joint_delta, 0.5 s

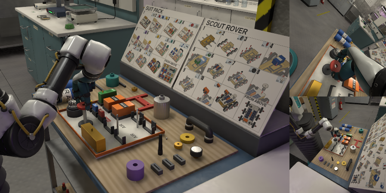R joints 8 13 115 45 -95 -43, 425 -186 82, 3 2 -100, 50 86 4, 41, tips 15 16 124, 24 72 125, 6 73 125, -10 42 56, -22 42 51. Torso joints 445. Base. Camera -321 -795 535, 81 41 -42, 45 -89 0

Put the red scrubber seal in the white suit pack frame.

R488470463450522448485t501510498i500496500m500495499r500501499l501500500 B500500500
